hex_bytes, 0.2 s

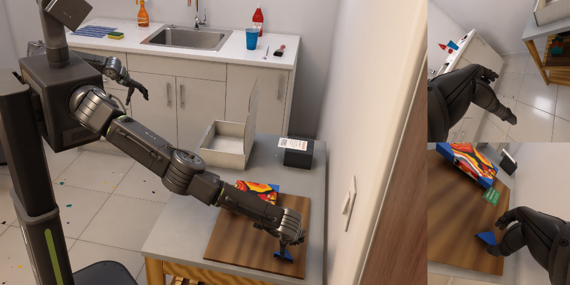R 233 890 891, 0 100 0, 45 0 89, 44, tips 13 11 105, 20 68 105, 5 68 105, -8 34 56, -18 33 50. L -332 810 1715, 0 100 0, -80 0 -60, 81, tips 13 10 103, 18 -89 104, 3 -90 105, -11 -90 102, -24 -88 86. Base. Camera 1763, 1 51 86, 100 -2 0

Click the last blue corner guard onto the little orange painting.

80781188C80180180E76C800800800800800800800800800800800800800800800800800800800800800000800800800800800800800800800800800800800800800800800800
